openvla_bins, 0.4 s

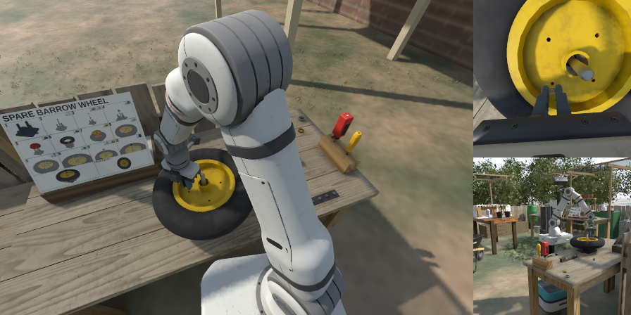R -174 95 718, 0 65 76, 91 31 -27, 11. Base. Head -7 49. Camera 757, 0 -66 -75

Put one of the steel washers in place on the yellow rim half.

128 132 133 128 128 128 20 128 128 128 128 128
